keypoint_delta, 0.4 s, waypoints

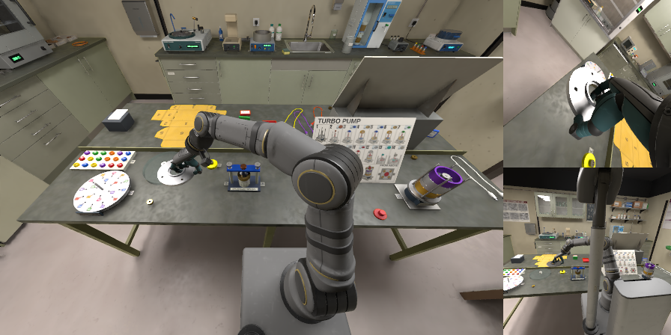R -215 454 355, 0 100 -1, -100 0 0, 22, tips 17 15 92, 14 60 91, 5 38 52. Base. Head 0 50. Camera 688, 0 77 64, 100 0 0

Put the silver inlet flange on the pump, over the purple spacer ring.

R500499500484501499515501499t500525491i505478486m500500500 B500479500
